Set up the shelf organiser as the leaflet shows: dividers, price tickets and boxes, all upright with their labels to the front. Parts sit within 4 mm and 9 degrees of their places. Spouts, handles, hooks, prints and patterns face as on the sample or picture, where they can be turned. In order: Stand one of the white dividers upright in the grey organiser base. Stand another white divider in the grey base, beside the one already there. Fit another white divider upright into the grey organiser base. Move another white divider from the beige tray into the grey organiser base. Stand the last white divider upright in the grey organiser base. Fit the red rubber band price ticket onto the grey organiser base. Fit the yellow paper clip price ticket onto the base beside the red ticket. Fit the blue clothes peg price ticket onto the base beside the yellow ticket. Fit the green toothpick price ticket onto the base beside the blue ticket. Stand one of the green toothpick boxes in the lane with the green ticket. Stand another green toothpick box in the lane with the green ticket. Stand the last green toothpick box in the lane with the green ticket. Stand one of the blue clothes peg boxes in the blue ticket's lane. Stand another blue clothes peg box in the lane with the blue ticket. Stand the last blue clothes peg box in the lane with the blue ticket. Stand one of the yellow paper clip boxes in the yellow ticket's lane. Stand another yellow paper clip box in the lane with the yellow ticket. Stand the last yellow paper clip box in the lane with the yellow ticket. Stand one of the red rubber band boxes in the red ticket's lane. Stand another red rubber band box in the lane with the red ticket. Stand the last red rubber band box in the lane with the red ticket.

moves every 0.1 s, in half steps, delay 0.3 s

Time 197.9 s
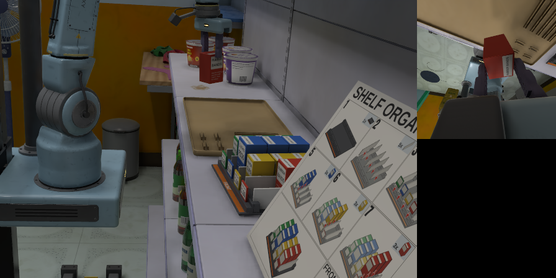C519 R501557592506600502560498420043e433483549

R530500373505560497500
R530500373505560497500
R532500372507560497500
R532500374507558497500
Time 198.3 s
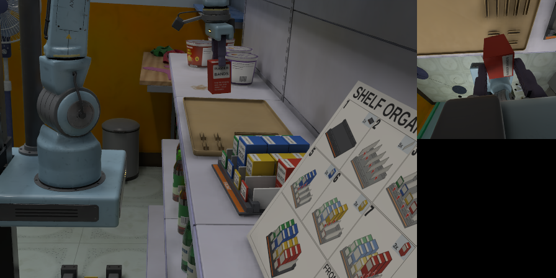C519 R508557565509600502519500402043e428483541

R530500373507560497500
R530500373507560497500
R530500373509560498500
R530500371509560498500e575512514
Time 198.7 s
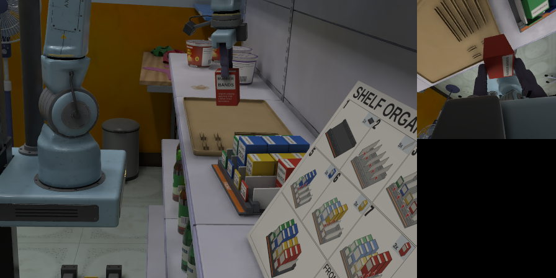C519 R514557537512599503475506403043e430483540

R530500373509558498500e585518512
R532500376509558498500
R530504371509560498500
R530518375511558498500
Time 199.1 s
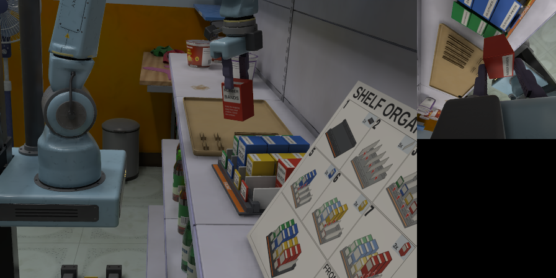C519 R521557509515599503435512425043e442485541

R527534387511552498500
R520542416506538499500
R512538447502524498500
R506522479502512498500
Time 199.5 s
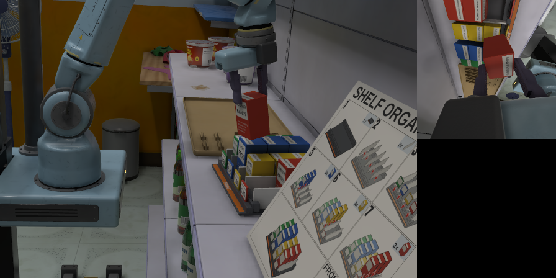C519 R527558482518598503410518460043e463491538

R501508494
hold
hold
hold
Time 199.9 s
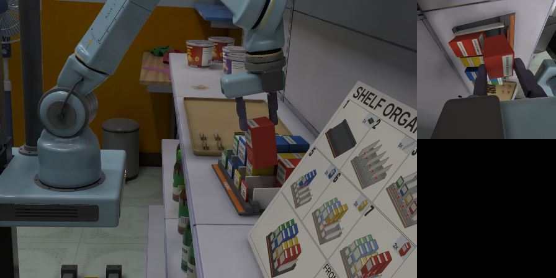C519 R530566469519598504404519481043e475498532

hold
R504518501498500502500
R510538502
R514554503
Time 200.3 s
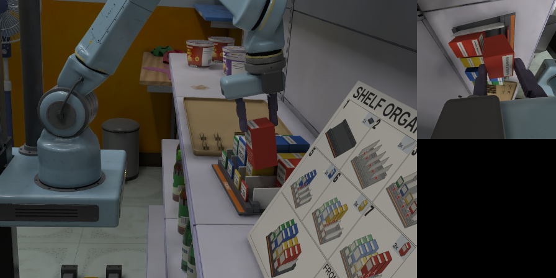C519 R530566469519598504404520481043e475498532

R510558502
R508552501
R507544503
R506532501
